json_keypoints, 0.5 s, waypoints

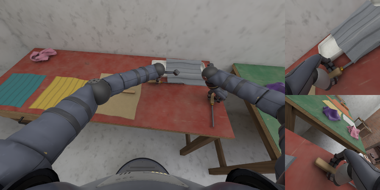R 516 -432 818, 0 0 -100, -28 -96 0, 17, tips 15 29 124, 24 61 125, 6 61 125, -10 41 58, -22 41 53. L 662 -98 817, 0 0 -100, -100 7 0, 17, tips 15 -32 124, 24 -63 125, 6 -64 125, -10 -41 57, -22 -41 52. Base. Head 0 54. Camera 123 -1 1407, 58 0 -81, 0 -100 0
{"right": {"points": [516.7, -432.4, 938.2, 521.6, -414.5, 818.2, 511.1, -449.7, 818.2], "thumb": [15.3, 29.3, 124.1], "index": [23.9, 60.9, 125.1], "middle": [5.7, 61.2, 125.0], "ring": [-9.7, 41.0, 57.9], "little": [-21.6, 40.7, 52.7]}, "left": {"points": [661.8, -98.9, 937.1, 643.4, -97.1, 817.1, 680.1, -99.7, 817.1], "thumb": [15.3, -31.8, 123.8], "index": [24.0, -63.4, 125.0], "middle": [6.0, -63.7, 124.8], "ring": [-9.6, -40.8, 57.2], "little": [-21.6, -41.2, 52.4]}, "base": [0.0, 0.0, 0.000], "head": [0.001, 0.948]}

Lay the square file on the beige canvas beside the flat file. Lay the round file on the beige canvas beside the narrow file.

{"right": {"points": [515.4, -430.4, 969.4, 518.1, -419.7, 849.4, 512.2, -440.6, 849.3], "thumb": [17.3, 49.6, 117.4], "index": [21.9, 50.6, 121.8], "middle": [5.4, 51.7, 121.1], "ring": [-10.6, 42.6, 55.8], "little": [-21.4, 41.1, 51.8]}, "left": {"points": [639.9, -65.2, 943.6, 629.0, -63.6, 823.6, 650.8, -65.5, 823.6], "thumb": [17.2, -51.0, 116.8], "index": [22.6, -53.6, 122.0], "middle": [6.0, -54.5, 121.2], "ring": [-10.1, -42.6, 56.0], "little": [-21.6, -42.1, 50.6]}, "base": [0.0, 0.0, 0.001], "head": [-0.001, 0.948]}
